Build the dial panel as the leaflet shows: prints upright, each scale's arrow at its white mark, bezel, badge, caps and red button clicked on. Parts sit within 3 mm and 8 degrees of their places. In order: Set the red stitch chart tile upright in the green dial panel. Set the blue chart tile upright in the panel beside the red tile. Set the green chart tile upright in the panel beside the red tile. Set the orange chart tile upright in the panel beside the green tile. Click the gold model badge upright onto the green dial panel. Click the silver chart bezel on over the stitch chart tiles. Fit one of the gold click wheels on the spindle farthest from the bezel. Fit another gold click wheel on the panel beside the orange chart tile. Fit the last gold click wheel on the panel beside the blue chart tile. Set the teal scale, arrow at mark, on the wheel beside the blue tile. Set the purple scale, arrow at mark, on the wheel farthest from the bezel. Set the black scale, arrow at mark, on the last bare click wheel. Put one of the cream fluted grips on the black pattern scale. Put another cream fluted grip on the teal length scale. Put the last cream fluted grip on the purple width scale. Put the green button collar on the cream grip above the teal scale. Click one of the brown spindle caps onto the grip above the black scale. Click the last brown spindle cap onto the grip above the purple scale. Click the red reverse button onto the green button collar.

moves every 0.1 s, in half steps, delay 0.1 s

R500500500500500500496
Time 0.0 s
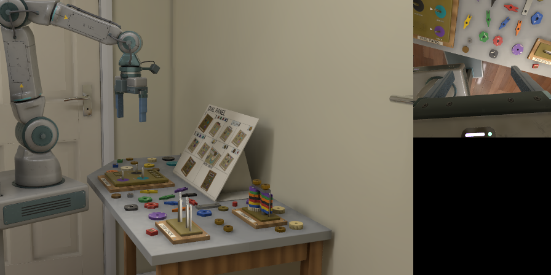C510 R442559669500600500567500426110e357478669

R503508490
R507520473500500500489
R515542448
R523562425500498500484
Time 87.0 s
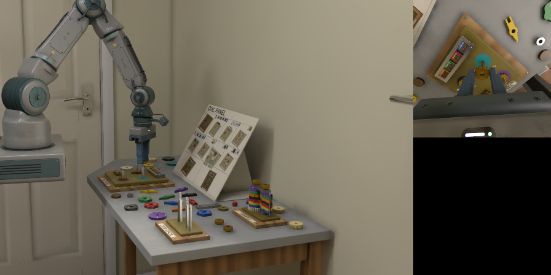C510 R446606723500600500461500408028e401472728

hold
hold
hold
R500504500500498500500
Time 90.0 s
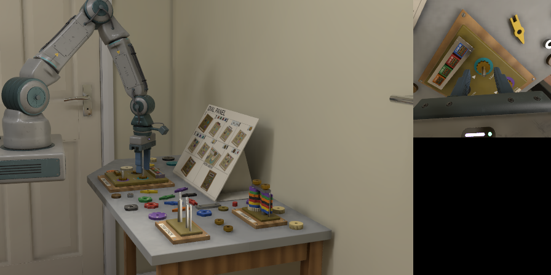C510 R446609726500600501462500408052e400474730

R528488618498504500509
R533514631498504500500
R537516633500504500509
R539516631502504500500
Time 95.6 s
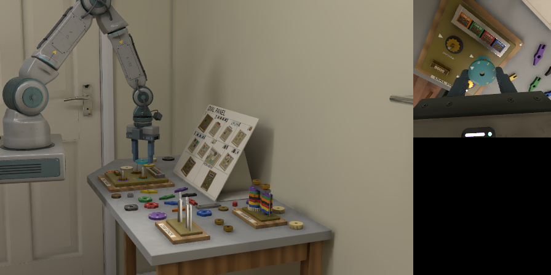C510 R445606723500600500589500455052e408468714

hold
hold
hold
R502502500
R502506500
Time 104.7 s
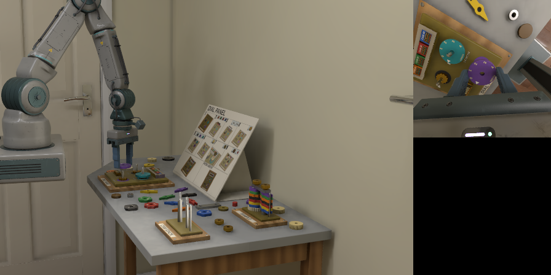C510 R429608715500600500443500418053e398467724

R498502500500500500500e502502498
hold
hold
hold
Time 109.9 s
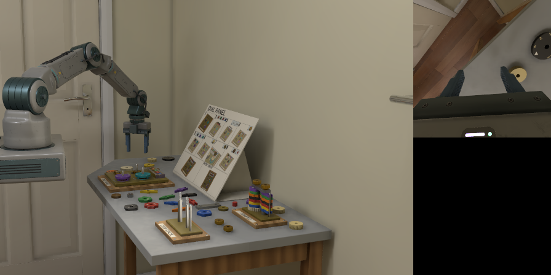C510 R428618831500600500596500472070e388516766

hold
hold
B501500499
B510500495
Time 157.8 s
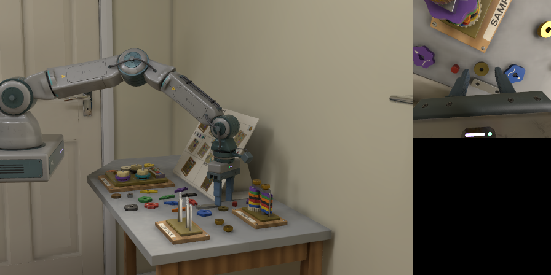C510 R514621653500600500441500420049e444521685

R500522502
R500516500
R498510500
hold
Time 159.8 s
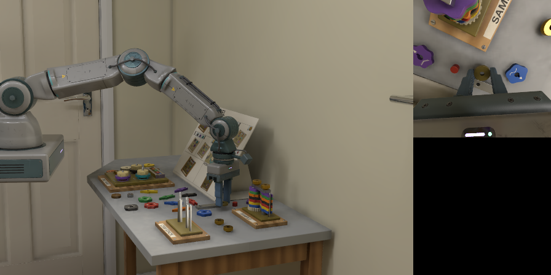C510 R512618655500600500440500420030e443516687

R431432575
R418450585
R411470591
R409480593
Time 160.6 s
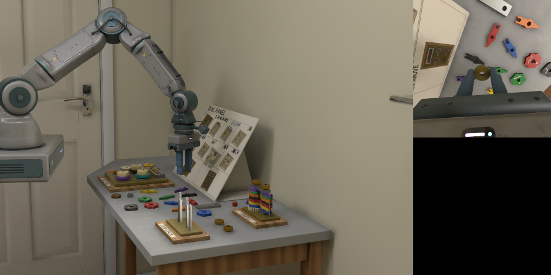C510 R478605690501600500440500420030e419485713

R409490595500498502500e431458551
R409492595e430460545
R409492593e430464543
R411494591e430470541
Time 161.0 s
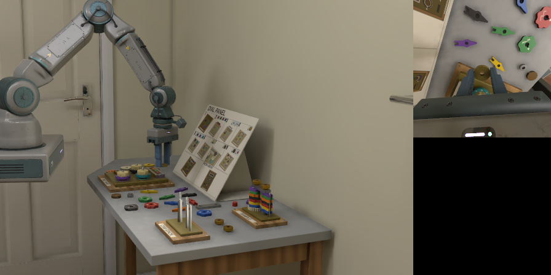C510 R460603708500600500441500419030e405477723

R422502580
R436512565
R460520540
R480522520
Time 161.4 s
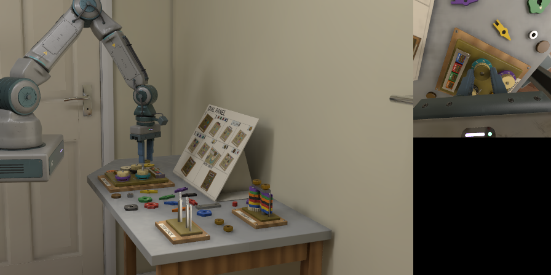C510 R447605722500600500441500419030e396474729

R495516507
hold
R500500500
hold
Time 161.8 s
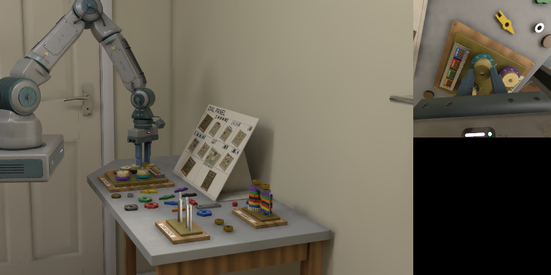C510 R446607723500600500441500419030e397475729

hold
R500502498
R500506498
R500508498
R500508500
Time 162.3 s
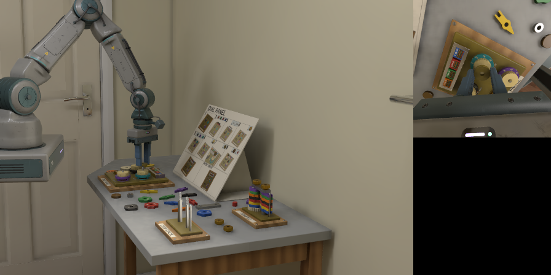C510 R446607722500600500441500420030e398476729

R500508500
R500510500
R500512500
R500514500
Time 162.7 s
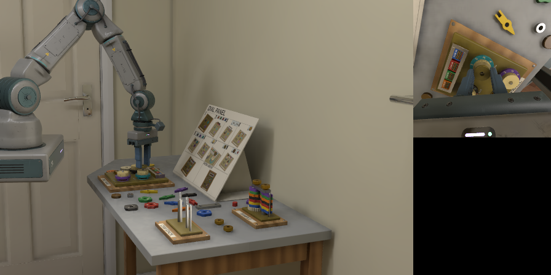C510 R446609722500600500441500419030e399477729

R500514500
R500510500
hold
hold
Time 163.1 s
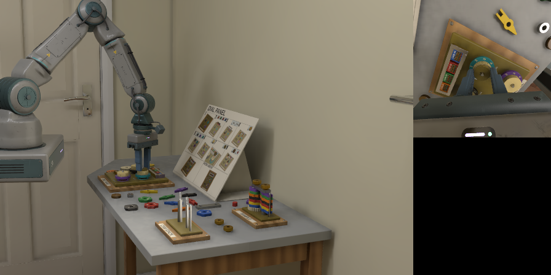C510 R446612722500600500441500419030e401478730

hold
hold
R500502500500500500511
hold
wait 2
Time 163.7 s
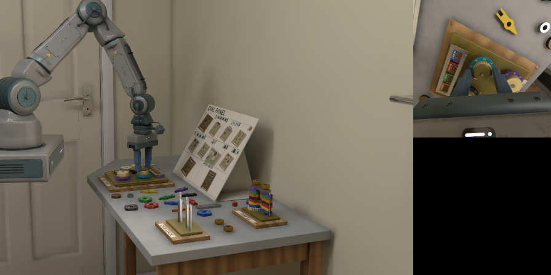C510 R446612723500600500441500419041e401478730

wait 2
R500480502
R501462512
R507452548
R512458583500500500504
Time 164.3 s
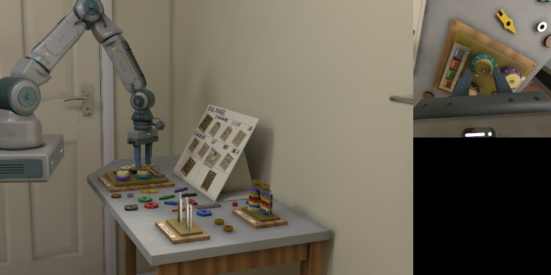C510 R446606726500600500441500420041e396475731

R515478611
R516498619e470536563
R516512621500500500503
R518518621
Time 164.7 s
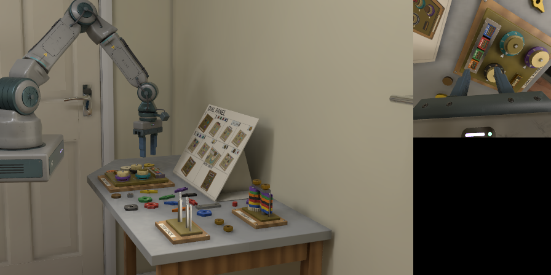C510 R449604749499600500441499420048e389481742

R518526617
R515536611
R511548591
R509554567
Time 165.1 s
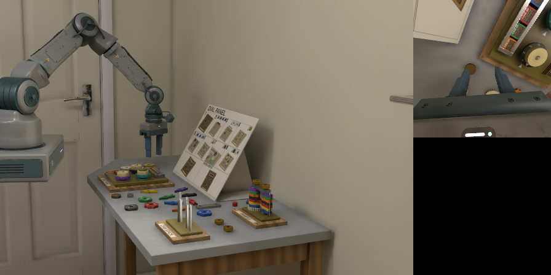C510 R451611771499600499441499419048e389493752

R508548535
R504534516
R500516502
hold
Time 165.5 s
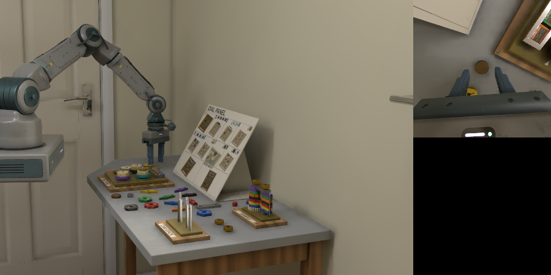C510 R452618776499600500441500419048e391500755

R500500498
R500500500
hold
R500504500
R500514502
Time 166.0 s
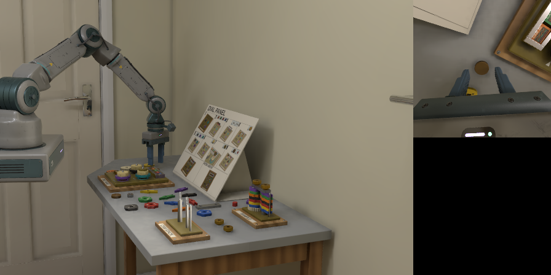C510 R452618776500600500441500420048e391500755

R498522502
R498528502
R500524502500502498500e499520510
R500520500e499518510
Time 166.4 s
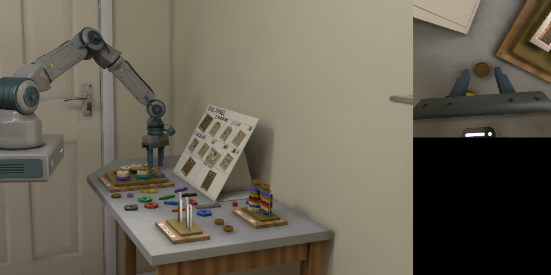C510 R452623776500600500440500420048e392503757

R500512502
R500506500
hold
hold
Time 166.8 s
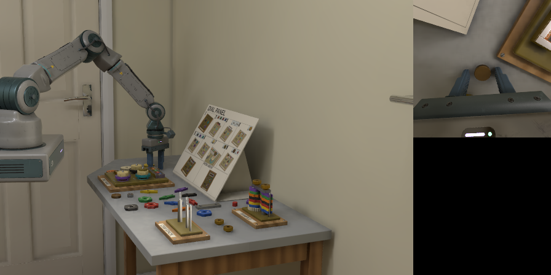C510 R452625776500600500440500420048e392505757

R500500500500500500460
R500500500500500500460
R500500500500500500460
R500500498500498500490
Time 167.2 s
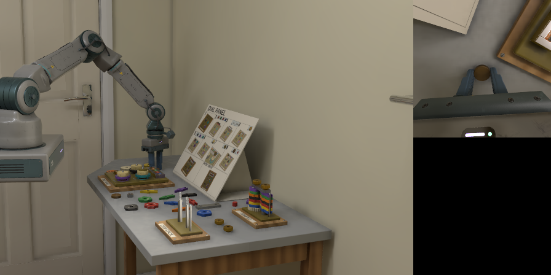C510 R452625777500600500440500420031e392505757

R500500498500498500490
R500500500500500500490
R500500500
hold
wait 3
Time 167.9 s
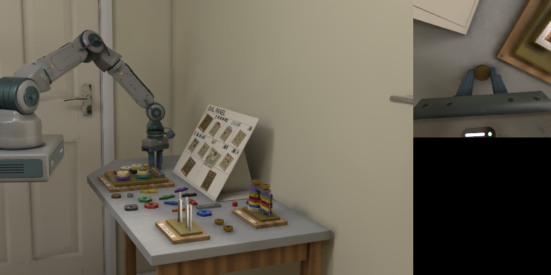C510 R452625776500600500440500420031e392505757

R500480500
R498458496
R492428479
R482414456
R471422429
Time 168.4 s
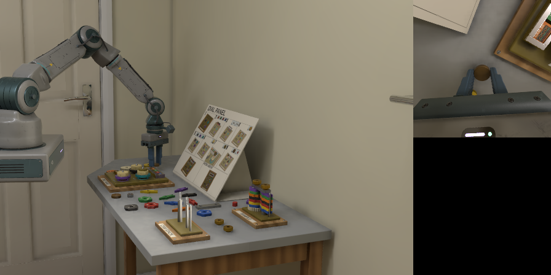C510 R451615774501600500440500420031e389494753

R461444409
R455468396e483434451
R455482394e491444453
R458498404e502458458
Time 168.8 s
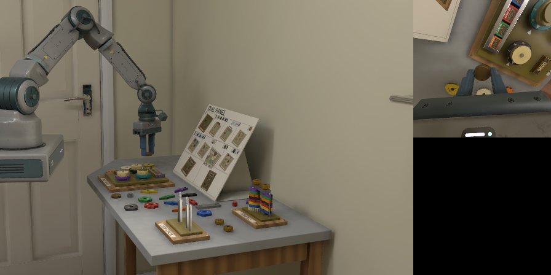C510 R444605756501600500440501420031e385480743

R468508423500498502500e511472467
R479518450
R489520475
R497514492
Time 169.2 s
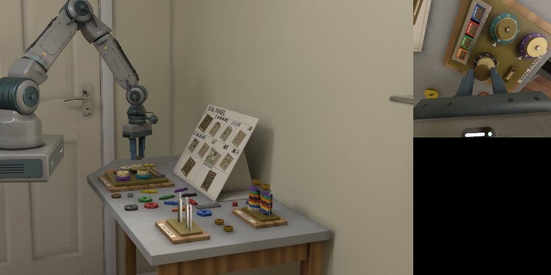C510 R438607742500600501441500419031e388477739

R500506498
hold
hold
R500504500
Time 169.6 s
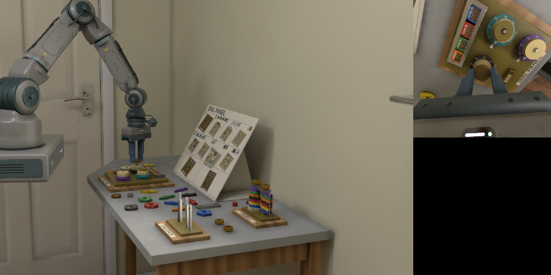C510 R438608741500600500441500419031e388477739

R500506500
R500508500
R500508500
R500508500
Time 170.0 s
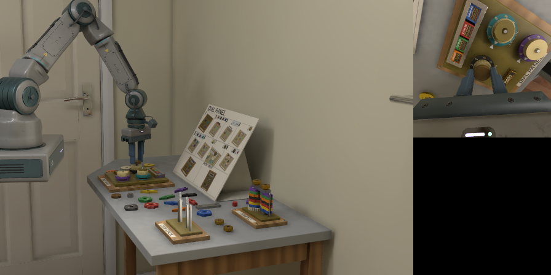C510 R438610741500600500441500419031e389478739

R500508500
R500508500
hold
R500504500
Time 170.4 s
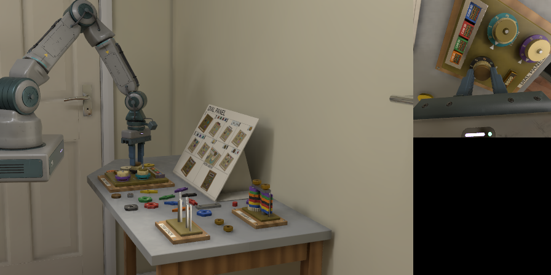C510 R438611742500600500441500419031e390479739

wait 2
R500508500
R500514500
R500518500
R500522498
hold
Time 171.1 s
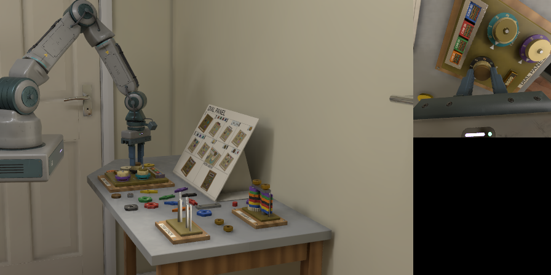C510 R438611742500600500441500419031e390479739

R500520498498500500500
R500516498
R500508498
R500504498
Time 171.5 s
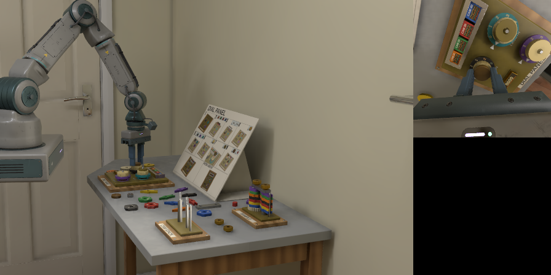C510 R438611742500600500441500419031e390479740

R500500500
hold
R502498498
hold
hold
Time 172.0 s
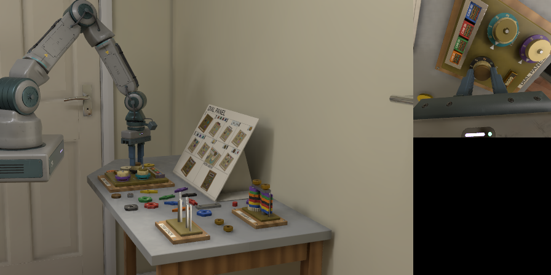C510 R438611742500600500441500419031e390479739

R502498498500500500510
hold
hold
hold
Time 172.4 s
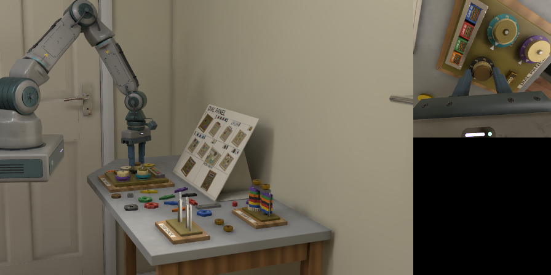C510 R438611741500600500441501419041e390479739

hold
hold
R498478498
R497458488500500500503
R489450451
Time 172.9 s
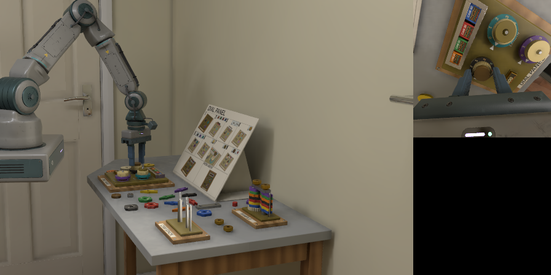C510 R438609741500600500441500419041e387476738

R485462407
R480482377
R477500370500500502504
R475514370e543482429
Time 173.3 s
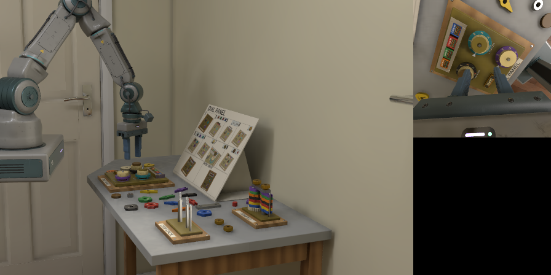C510 R435602723501600500441501419048e390468724

R477520370
R477528372
R478536378
R482548399
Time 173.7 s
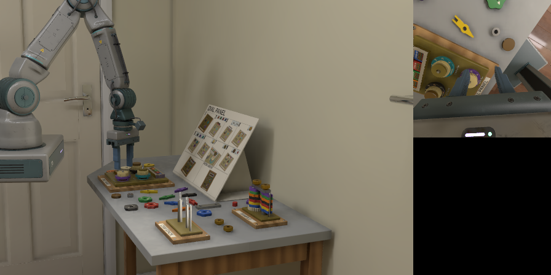C510 R430607697500600501441500419048e402467707

R487554425
R492548457
R496536480
R500518496
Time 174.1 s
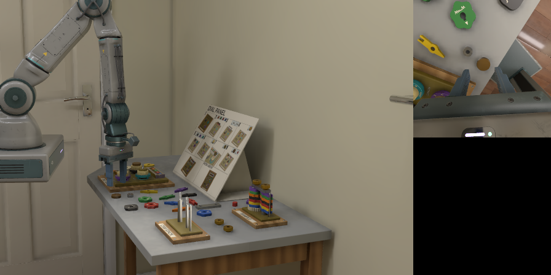C510 R428617683500600500441500419048e415472689

hold
R500500500
hold
hold
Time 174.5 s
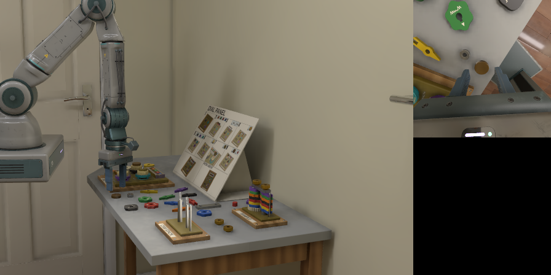C510 R428618683500600500441500419048e416472687

R500510500500502500500
R498520502
R498528502
R500526502
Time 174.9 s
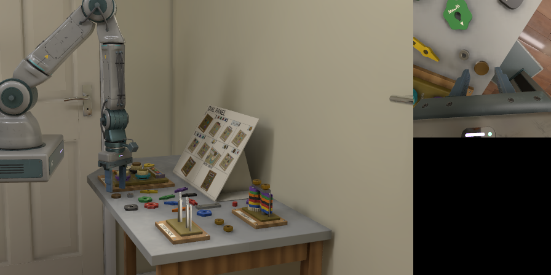C510 R428621684500600500440500420048e419475682

R500522502
R500516502
R500508500
R500504498
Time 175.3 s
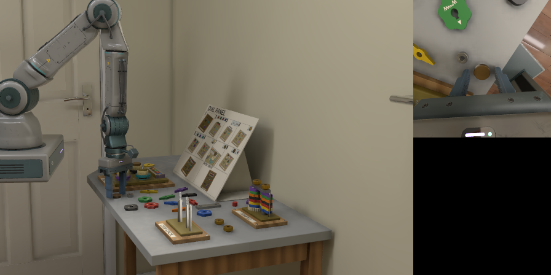C510 R428625684500600500440500420048e422479677

hold
hold
hold
R500500500500500500460
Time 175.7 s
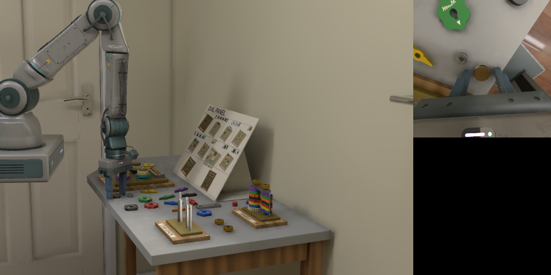C510 R428625684500600500440500420048e422479676

R500500500500500500460
R500500500500500500461
hold
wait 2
R500478500
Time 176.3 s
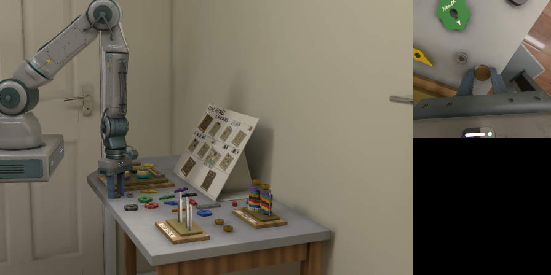C510 R428625684500600500440500420031e422479677

R500454504
R502436520
R502434536e426452624
R502434544e422456602
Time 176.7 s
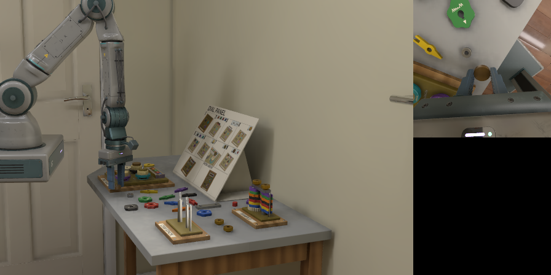C510 R428614687500600501440501420031e411470695

R502444564e424466584
R504456598e427480590
R505476616e439498592
R505494612e458510581
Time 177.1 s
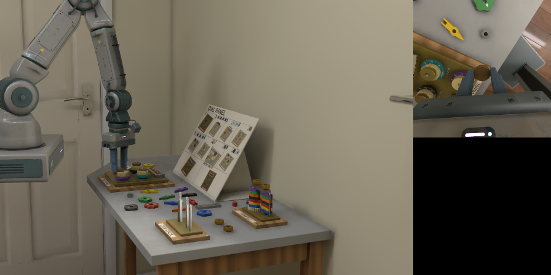C510 R429605704500600500440500420031e396465713

R504512578
R502520544
R502518518
R501510506
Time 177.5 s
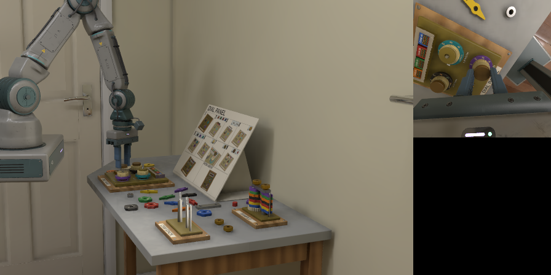C510 R429608715500600500440500420031e395468721

hold
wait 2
R500502500
R498506500
R498508500
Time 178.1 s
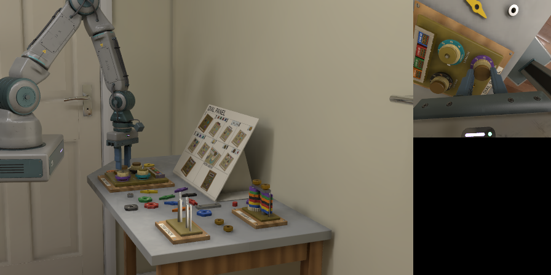C510 R429609716500600500440500420031e396469721

R500506498
R500506498
R500508500
R500508500
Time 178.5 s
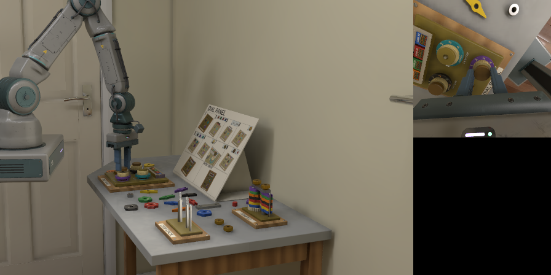C510 R429610716500600500440500420031e398470720

R500506500
hold
R500502500
hold
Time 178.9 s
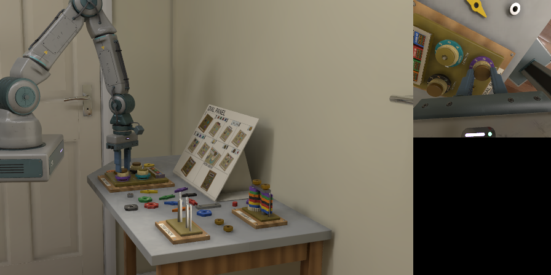C510 R429611716500600500440500420031e398470720

hold
R500508500
R500512500
R500518500
R500522500
hold
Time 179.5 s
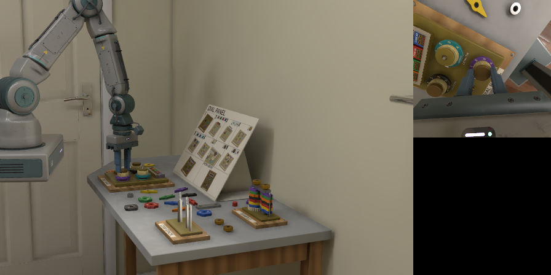C510 R429611716500600501440501420031e399470720

hold
R500514500
R500508500
R500502500
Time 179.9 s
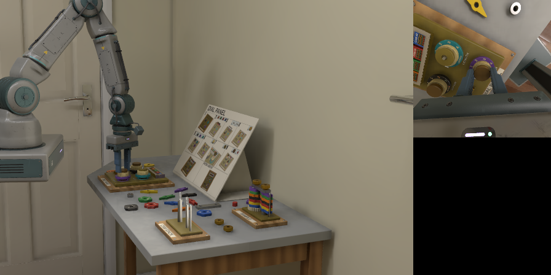C510 R429611716500600501440501420031e399470720

R500500500
R500498500
R500496500
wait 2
R500496498498500500510
hold
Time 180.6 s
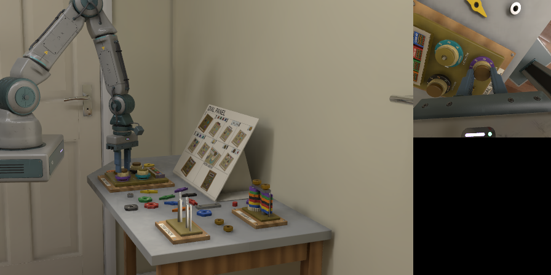C510 R429611716500600500440500420031e399470720

hold
R500500500
hold
hold
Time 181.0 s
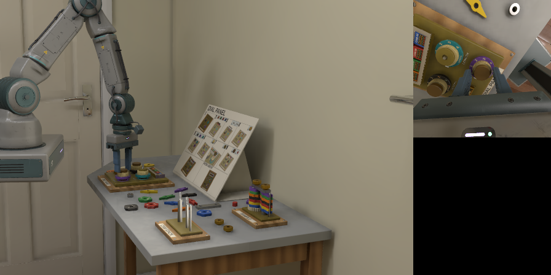C510 R429611716500600500440500420041e398470721

hold
R508482495
R521462488
R555450468
